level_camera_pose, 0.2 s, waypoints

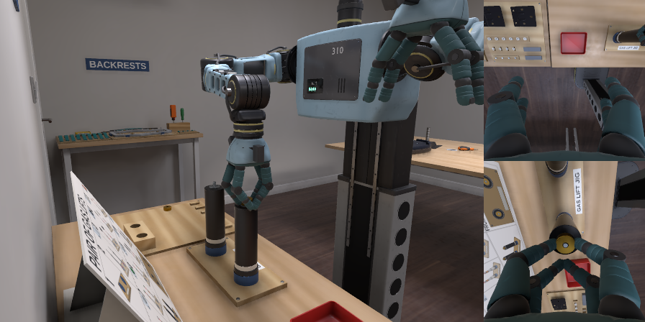R 14 221 633, 1 100 0, 91 -1 42, 18, tips 18 -16 130, 19 19 130, -19 3 131, -19 -6 130. L 242 4 447, 0 100 0, -51 0 86, 112, tips 19 66 131, 19 -66 131, -19 -66 131, -19 66 131. Base. Camera 416, 0 21 98, 100 0 0
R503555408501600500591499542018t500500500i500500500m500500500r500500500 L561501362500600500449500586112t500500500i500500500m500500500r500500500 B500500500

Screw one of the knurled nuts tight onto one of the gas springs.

R502555408500600500599500514004t501531481i500453465m500457457r500541460
